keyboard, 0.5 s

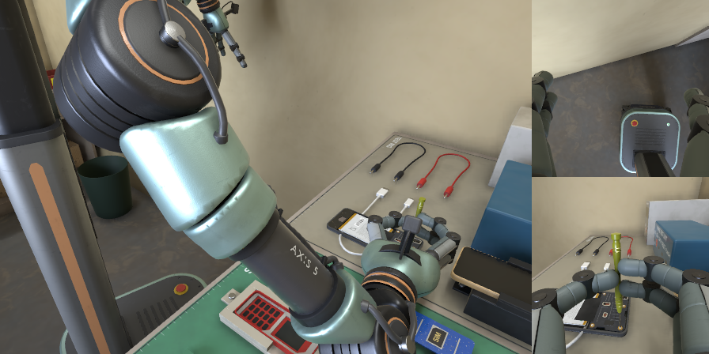R 223 317 410, 53 1 85, 85 -2 -53, 0, tips 0 -10 130, 12 6 131, -12 6 131. L -106 238 1104, 31 93 21, 55 0 -84, 126, tips 0 75 145, 12 -74 147, -12 -74 147. Base. Camera 398, 0 51 86, 100 0 0

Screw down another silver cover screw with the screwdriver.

R> f4 s1 e4
